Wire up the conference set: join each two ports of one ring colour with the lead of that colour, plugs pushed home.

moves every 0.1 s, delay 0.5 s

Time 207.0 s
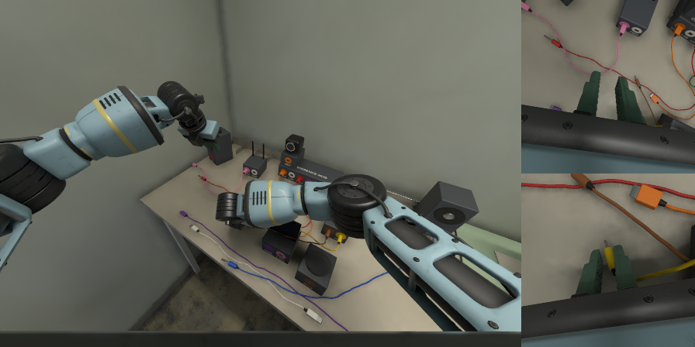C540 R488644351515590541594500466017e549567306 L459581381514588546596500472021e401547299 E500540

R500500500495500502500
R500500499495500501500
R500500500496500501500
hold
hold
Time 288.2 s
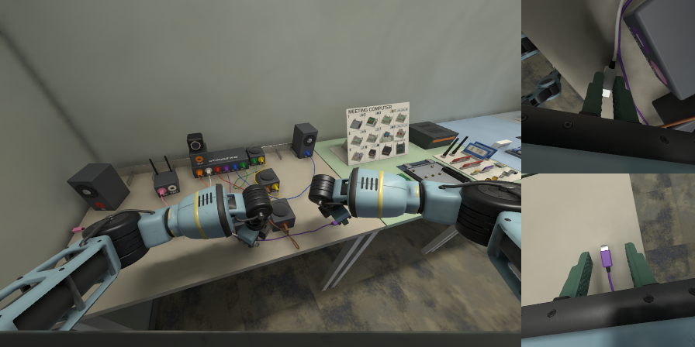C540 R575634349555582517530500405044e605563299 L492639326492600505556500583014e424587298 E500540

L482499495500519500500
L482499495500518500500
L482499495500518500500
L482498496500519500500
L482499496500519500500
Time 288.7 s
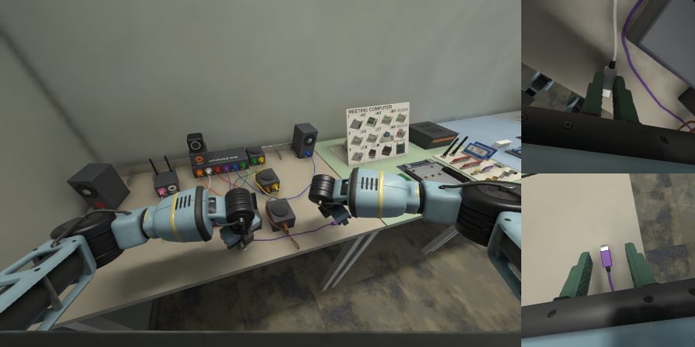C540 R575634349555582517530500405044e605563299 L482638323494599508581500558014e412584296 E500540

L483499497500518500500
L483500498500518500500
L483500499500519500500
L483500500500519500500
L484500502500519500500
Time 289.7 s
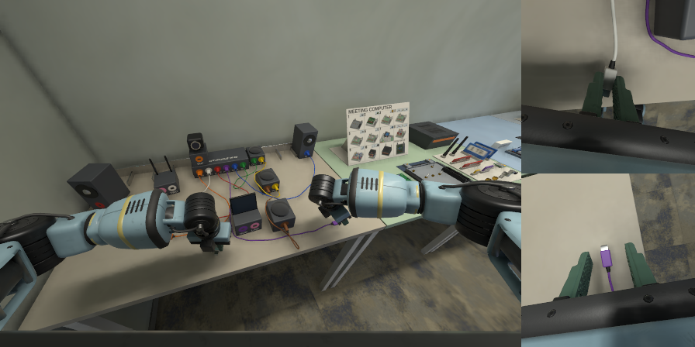C540 R575634349555582517530500405044e605563299 L464638320501600510600500492014e392577287 E500540

L484502505500519500500
L484501505500519500500
L484501505500519501500
L484502504500519500500
L484502505500518500500
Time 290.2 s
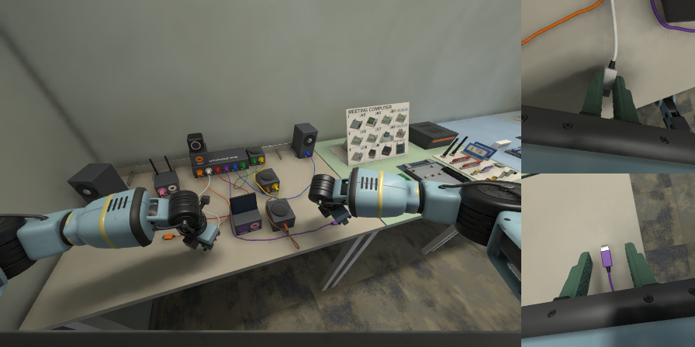C540 R575635349555582517530500405044e605563299 L455639322504599509591500458014e385573283 E500540

L484501504500518500500
L486502504501516500500
L489504503500514500500
L491505501500510500500
L493506500500507500500
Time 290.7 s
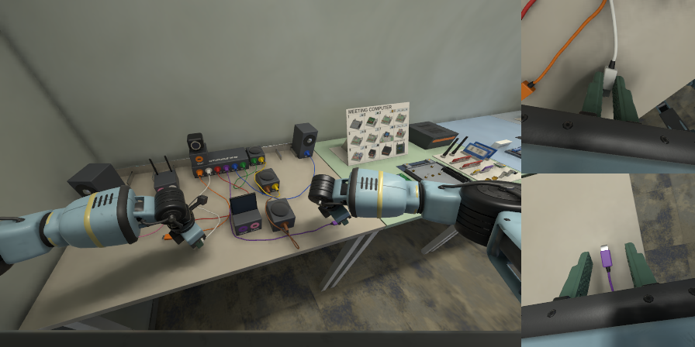C540 R575634349555582517530500405044e605563299 L446640325507600507571500430014e380570279 E500540

L494507500500506500500
L495508500500506500500
L495508500500506500500
L495508500500506501500
hold
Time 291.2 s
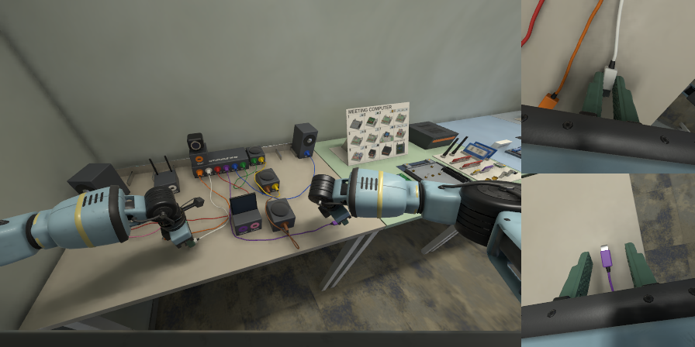C540 R575634349555582517530500405044e605563299 L441642326509599505553500415014e377569277 E500540

L499502500500501500500
hold
hold
R499510503500500500484
R497519505500501500500
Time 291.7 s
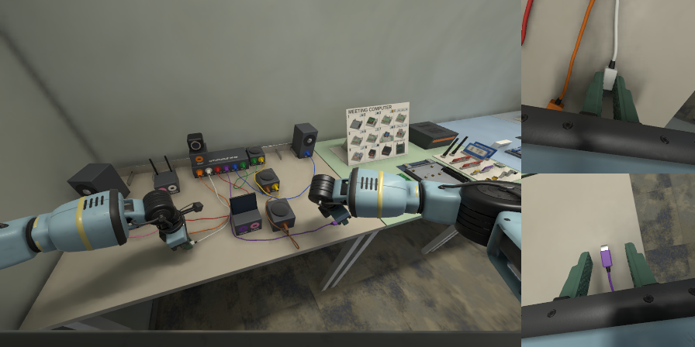C540 R575634349555582517530500405044e605563299 L438645326508600504544500410014e377570276 E500540

R497522504
R498519504
R499517502
R500513500
R500508500
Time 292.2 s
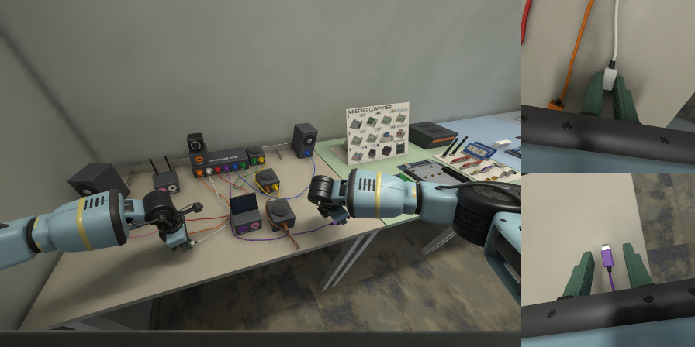C540 R575640350555582516529500404028e603565300 L438646326509600504544500410014e377570276 E500540

hold
L500500500
R500501500500500500472
hold
hold
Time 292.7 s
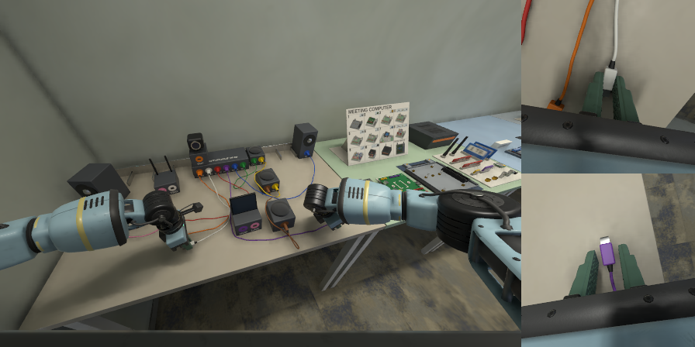C540 R574646351555582516529500404028e600569300 L438645326509600504544500410014e377570276 E500540

hold
hold
hold
L500500500500500500516
hold
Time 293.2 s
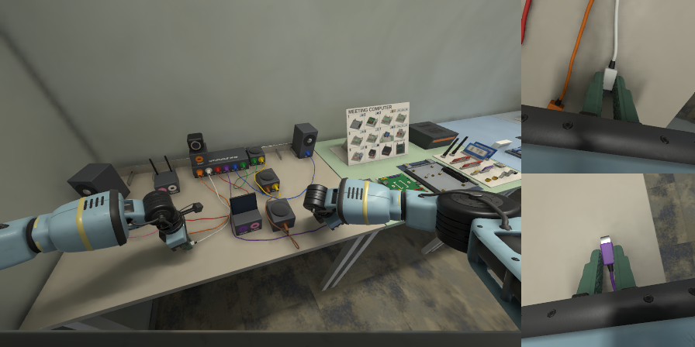C540 R574646351555582517529500404015e600569300 L438646326509600504544500410014e377570276 E500540

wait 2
R500500498
R498492492500497500500
R494484484500494500500 L500497500
R488485471500489500500 L501486500
R482493458499484500500e515493493 L503476502500498500540
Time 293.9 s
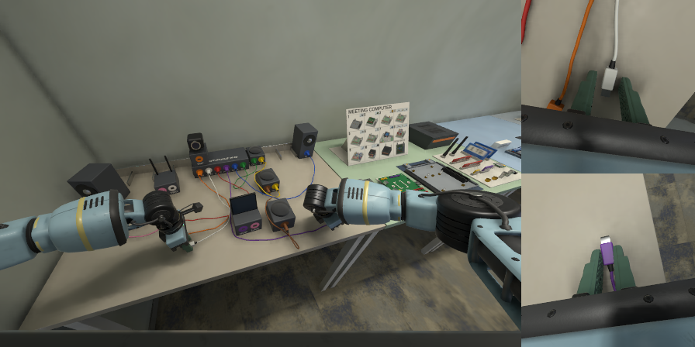C540 R574646351555582517529500404015e600569300 L438646326509600504544500410030e377570276 E500540

R477498454499481500500e511496495 L509471506500492500540
R473498457500481500500e503500499 L515470509500486501540
R468499463500481500500e494504503 L519474511499483501540e513491518
R463499468499481500500e486505507 L521478513499482501540
R460500471499481500500e479506509 L521482514499481501540
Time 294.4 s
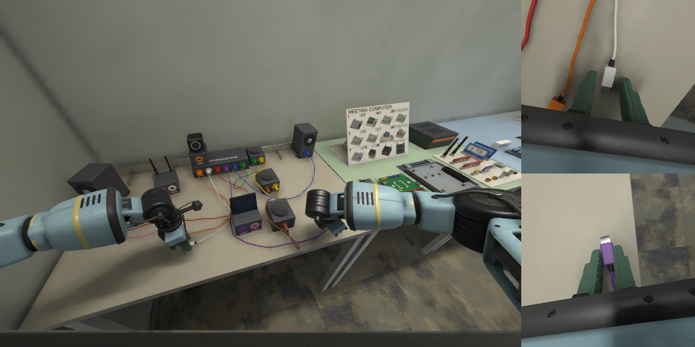C540 R568641337551582527547500412015e607566298 L439639326509600505547500411030e376568276 E500540

R459500474500481500500e475507511 L521485513499481501540
R458500479500481500500e472506511 L521487512499482501540
R458500483499481500500e470506511 L521489512499482501540
R457498488500481500500e470502511 L521488513499481500527
R457498493500481501500e470501510 L521490512498481500500
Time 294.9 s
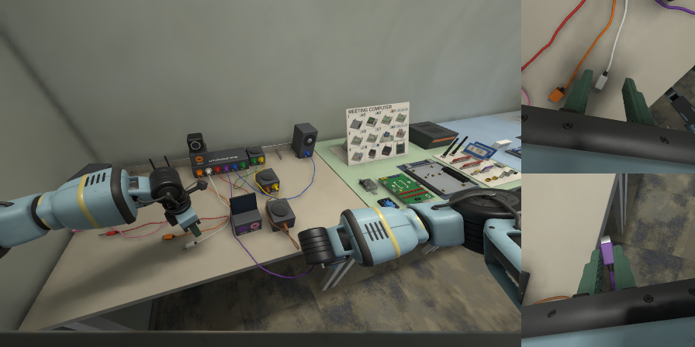C540 R552640319539582542573500432015e602568300 L448627332506600506570500429054e383564285 E500540

R456496499500481501500e471497509 L521488513499481501500
R457497502500481500500e472495508 L521489512499482501500
R457496505500481500500e474493506 L521489512499482500500
R457496507500480500500e477491505 L521489512499481500500
R460496510500480501500e481490505 L521489512499481500500
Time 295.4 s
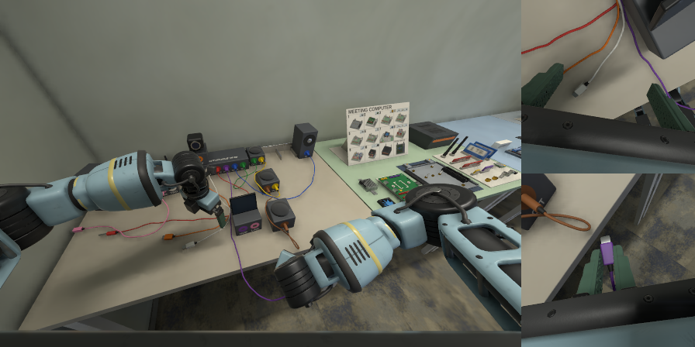C540 R529640311522582553592500462015e586570305 L459620339503600505590500457110e394563294 E500540

R464496513500481501500e486489504 L522490512498482500500
R468496517500481500500e491488503 L522490512498482500500
R471494521500481500500e495486502 L522487513499482500500
R476497522500483501500e499488502 L521489512499481500500
R479499523500485501500 L520491511499482500500
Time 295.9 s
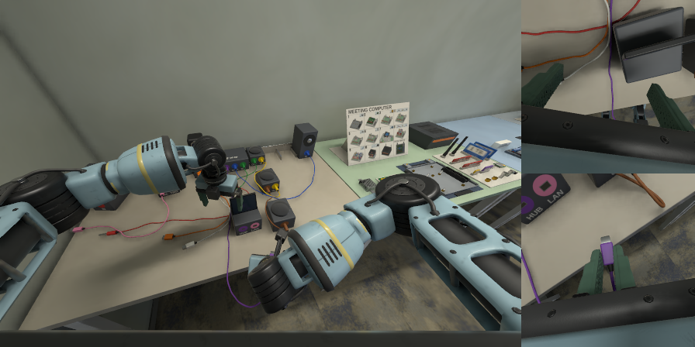C540 R506638313502582558600500497015e572566308 L471614346500600503600500491110e407561301 E500540

R485502522500490500500 L515500508499487500500
R490503519 L510508506500492500500
R495503511 L504508503500496500500
L501503501
R500500500
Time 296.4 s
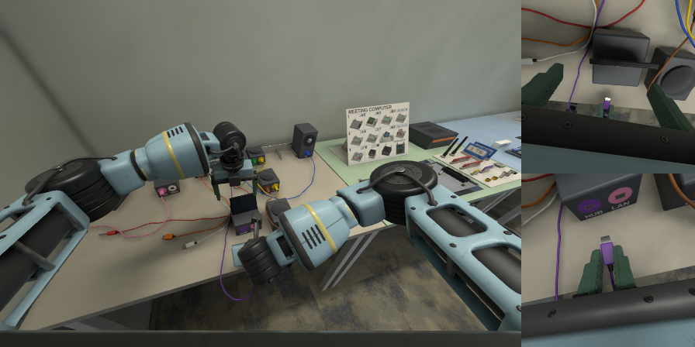C540 R491636324483582555596500529015e569560310 L482608352500600500597500525110e421558306 E500540

hold
L500502500
R500502502 L500510500
R499503504 L499519500
R499503503 L500526500
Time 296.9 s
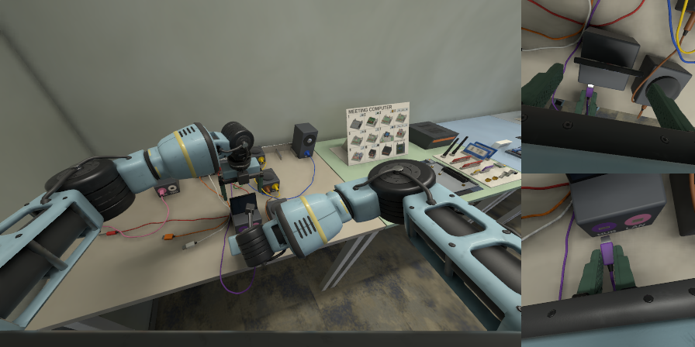C540 R488637329481582555595500533015e568560310 L485610354500600500594500533110e424559307 E500540

L500528500
L500530499
L500530500
L500527500
L500521500
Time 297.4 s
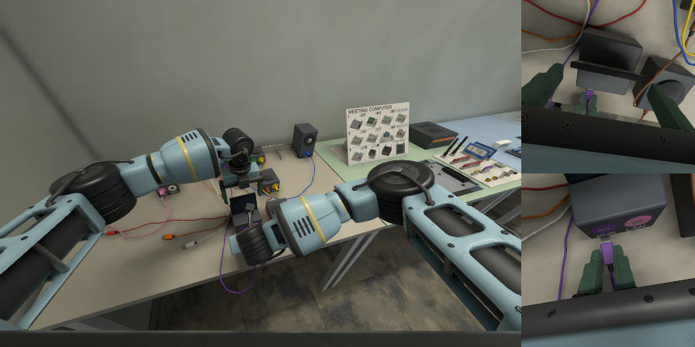C540 R488638330482582554595500532015e568561310 L485617354500600500595500533110e425562306 E500540

L499511500
hold
hold
L500500500500500500460
L500500500500500500460
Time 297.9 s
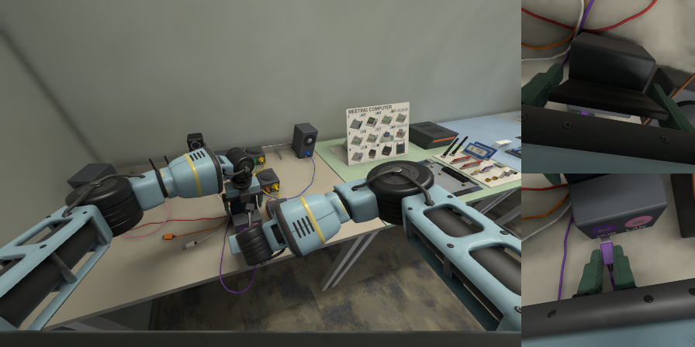C540 R488638330482582554595500532015e568561309 L485632354500600500595500533110e426570305 E500540

L500500500500500500460
L500500500500500500490
L500500500500500500490
L500502500500500500490
L500504500
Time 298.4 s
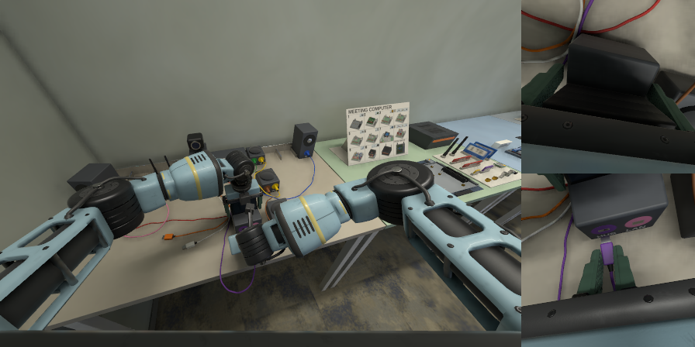C540 R488638330482582554595500532015e568561309 L484633354500600500595500533099e426570305 E500540

hold
hold
hold
hold
hold
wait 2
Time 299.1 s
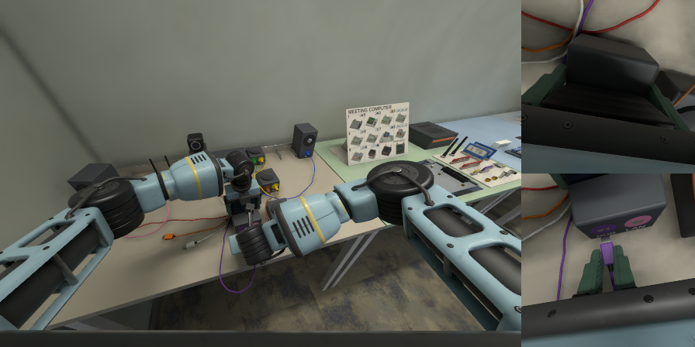C540 R488638330482582554595500532015e568561310 L484633355500600500595500532099e426570305 E500540

hold
R500499501
hold
hold
R500500501
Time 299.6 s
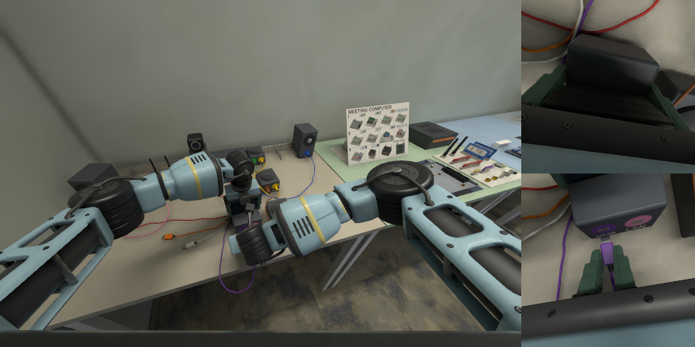C540 R488638330482582554595500532015e568561310 L484633355500600500595500532099e426570305 E500540

hold
R500500502
R499500505500499500500
R497500510
R497500511 L501504498499500500500
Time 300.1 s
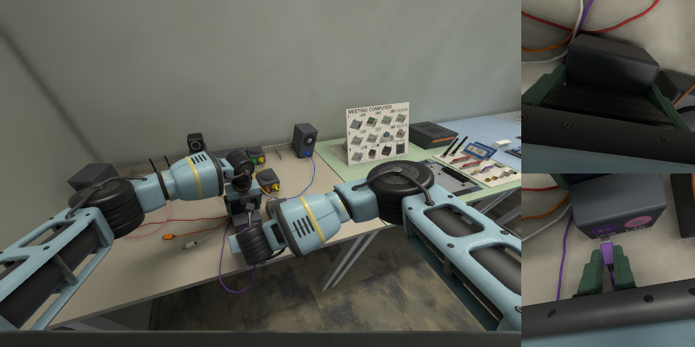C540 R488638331482582554595500532015e568561310 L484633355500600500595500532099e426570305 E500540

R498500511501500501500 L503504496
R499500513502501501500e498498501 L504505494498500500500
R500499515503501500500 L506505492
R500499516503501500500 L507505490497500499500
R500498515 L507505489
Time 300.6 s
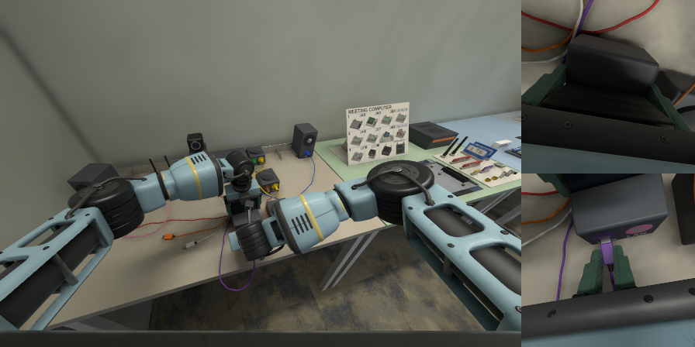C540 R487638333481582554594500533015e567561310 L484633355500600500595500532099e426570305 E500540

R500498516504501500500
L507506488
L507506488496500499500
R500498515504501501500
hold
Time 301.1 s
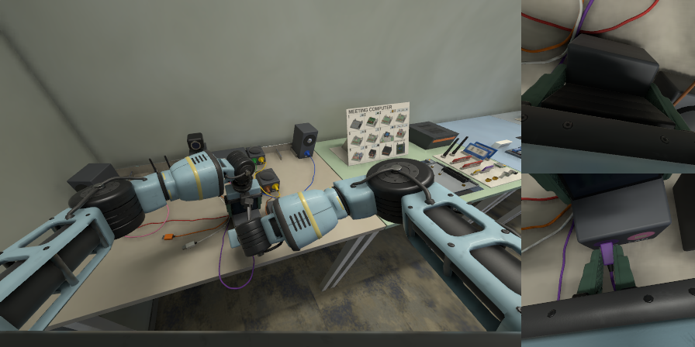C540 R487638335481582554594500533015e567560310 L485633355500600501595500532099e427570305 E500540

R500499514 L506505488
R500499510503500500500 L503505491497499499500
R500500504501500500500 L500504495
R500501501 L498504498498499500500
R500501498500500500500 L497503500499499500500
hold
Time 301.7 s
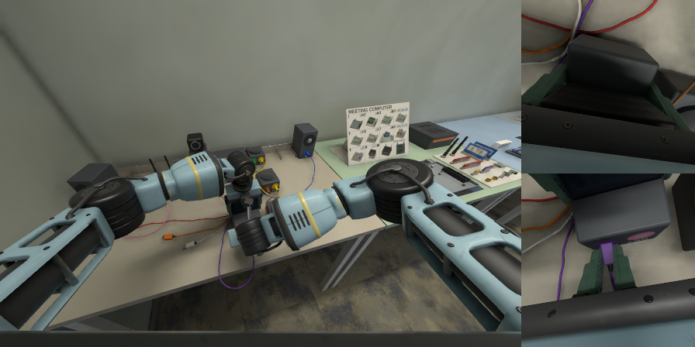C540 R487638335481582554595500532015e567560310 L485633355500600501595500532099e427570305 E500540

hold
R500501498500500500510 L497503500499500500510
hold
hold
hold
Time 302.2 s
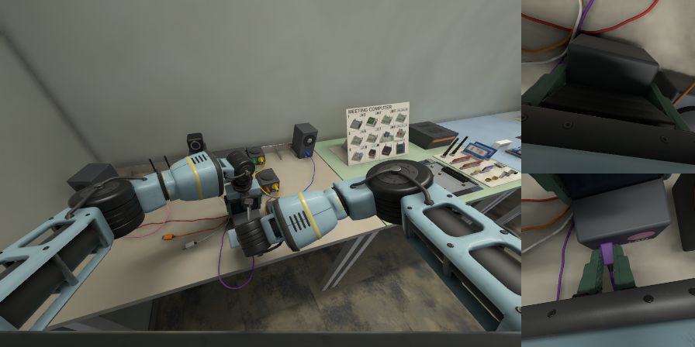C540 R487638335481582554595500533015e567560310 L485633355500600501595500532099e426570305 E500540

R501499498 L501498500
R503492493 L500489500
R505483488499499500500 L500476500
R508478483498498500500e510482501 L500466500
R512478478497496499500e513480500 L501461499
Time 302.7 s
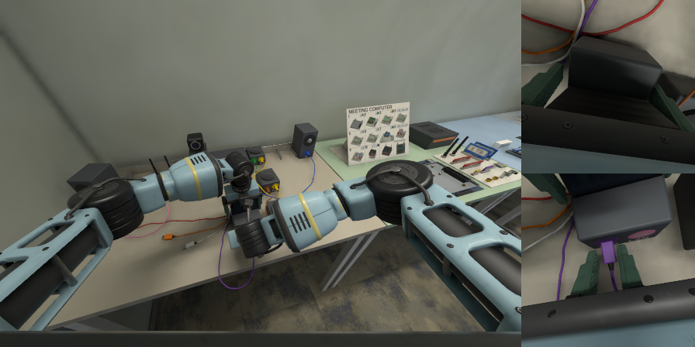C540 R487638334481582555594500533025e567560309 L484633355500600500595500532109e426570305 E500540

R519479473496493498500e522478499 L500459499
R523480468494490497500 L500460497
R522484471494490497500 L500461488
R517488479496492498500 L500463479
R509495489497496499500 L500471477
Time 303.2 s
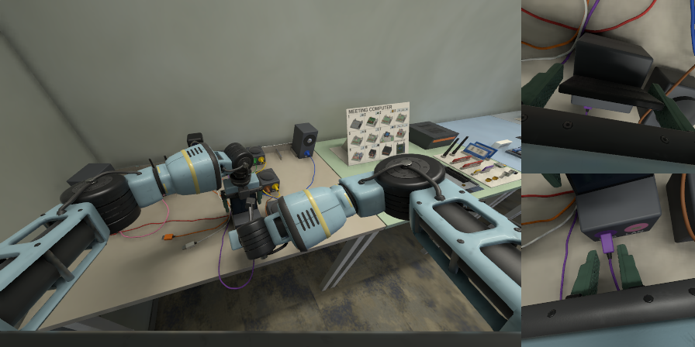C540 R490630328480583553594500535025e572554310 L484622355500600500595500532109e425564306 E500540

R502499496 L500480481
L499490490
hold
L500500500
hold
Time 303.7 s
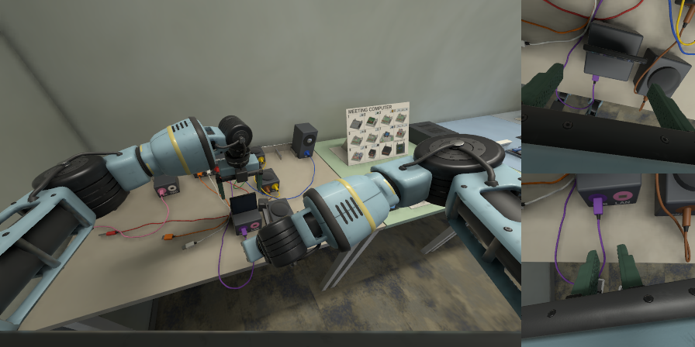C540 R500622315476587543587500549025e583546309 L484601348500600501595500532109e420555306 E500540

B501500501
B505504507
B513511519
B523519533
B531526545
B536531553
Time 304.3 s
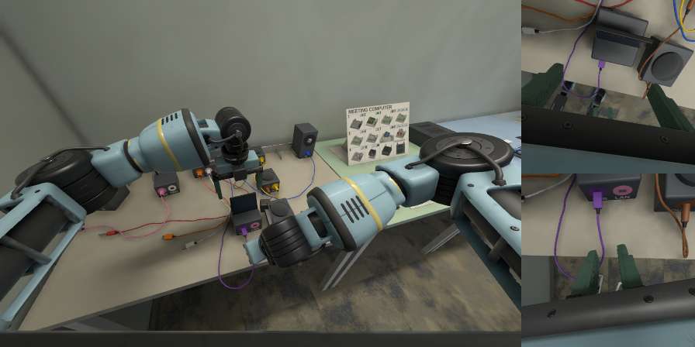C540 R500622315476588542587500549025e583546309 L484597344500600500595500532109e419554306 E500540

B539534558
B539535559
B537534556
B534530550
B528524541
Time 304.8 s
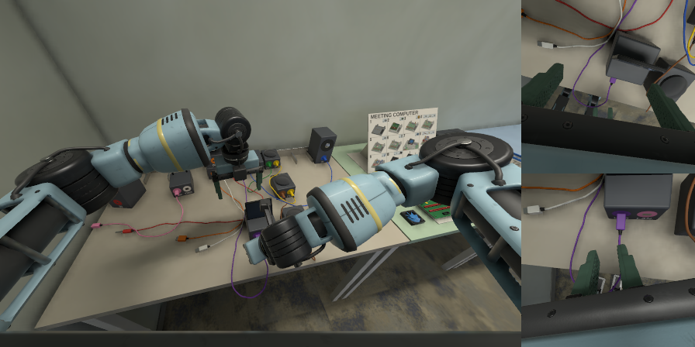C540 R500622314476588542587500549025e583546308 L484598344500600500595500532109e418554306 E500540

B520516530
R503499498 B510508516
hold
hold
hold
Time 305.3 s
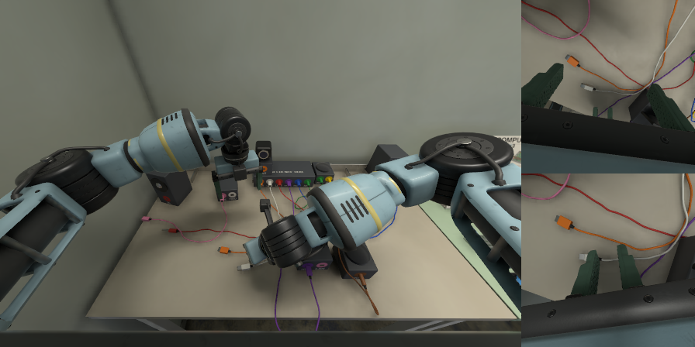C540 R500622314477588542587500549025e581546310 L484598344500600500595500532109e417554305 E500540

hold
hold
hold
hold
hold
